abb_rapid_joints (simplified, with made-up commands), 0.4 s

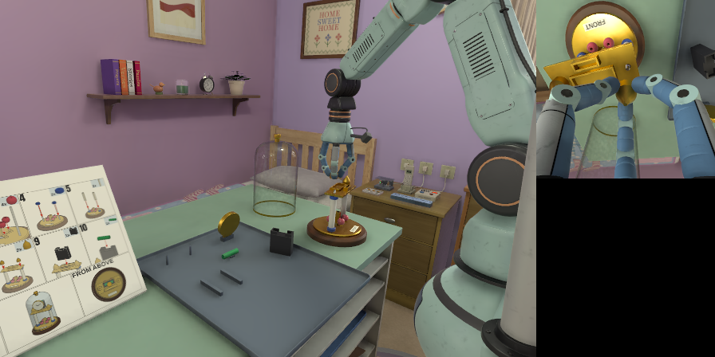R joints 16 16 110 1 50 -74, 424 -124 1059, -1 0 -100, 54 84 -1, 18, tips 0 -16 146, 14 8 146, -16 9 146. Torso joints 316. Base. Camera -67 681 1298, 66 -70 -27, -72 -69 3
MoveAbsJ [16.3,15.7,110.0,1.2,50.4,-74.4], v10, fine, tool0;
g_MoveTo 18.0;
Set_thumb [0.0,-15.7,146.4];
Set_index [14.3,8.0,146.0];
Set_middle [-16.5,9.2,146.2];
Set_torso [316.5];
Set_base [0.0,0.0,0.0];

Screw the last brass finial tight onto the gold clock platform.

MoveAbsJ [16.3,15.8,111.8,1.2,48.4,-74.3], v20, fine, tool0;
g_MoveTo 3.3;
Set_thumb [0.0,-4.1,141.2];
Set_index [0.8,0.6,138.2];
Set_middle [-2.2,0.9,138.4];
Set_base [-0.1,0.2,0.0];
